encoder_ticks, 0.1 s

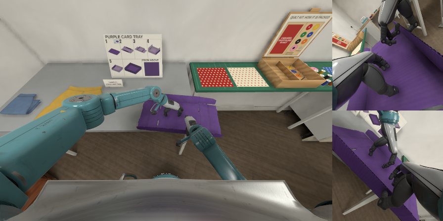R joints 0 14 -33 119 -18 -70 37, 397 -115 33, 14 0 -99, 99 3 14, 26, tips 16 19 106, 16 76 107, 6 43 74. L joints 68 8 -92 55 100 -41 -51, 498 -40 17, 1 -1 -100, -9 100 -1, 64, tips 13 -8 124, 21 -86 125, 4 -87 125. Torso joints 355. Base. Head 0 55. Camera 122 0 601, 57 0 -82, 0 -100 0
2043,2205,1668,3407,1846,1250,2466,26,16,19,106,16,76,107,6,43,74,2820,2136,997,2677,3186,1581,1468,64,13,-8,124,21,-86,125,4,-87,125,355,0,0,2048,2048,2675

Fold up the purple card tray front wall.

2072,2197,1677,3382,1870,1242,2455,23,17,20,104,16,76,108,5,43,74,2806,2130,1003,2656,3196,1576,1441,62,14,-10,124,21,-86,125,5,-87,126,355,0,0,2048,2048,2675
